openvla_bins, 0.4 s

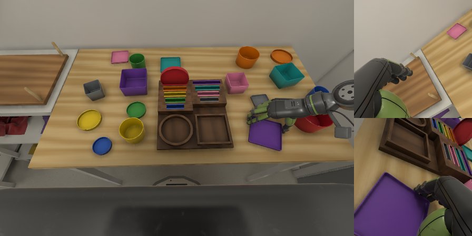R 323 28 553, -4 52 85, -95 -28 13, 96, tips 16 -12 123, 21 107 124, 4 107 124, -13 107 121, -28 102 103. L -480 -127 278, 0 49 87, 1 87 -49, 96, tips 15 12 123, 21 -106 124, 4 -106 125, -13 -107 122, -28 -104 102. Base. Head -1 61. Camera 509, 0 -49 -87

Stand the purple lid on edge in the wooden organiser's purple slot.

127 125 124 128 128 128 238 127 128 128 128 128 128 128 128 128 128 128 128 128 128 128 128 128 128 128 128 128 255 128 128 128 128 128 128 128 128 128 128 128 128 128 128 128 128 128 128 128 128
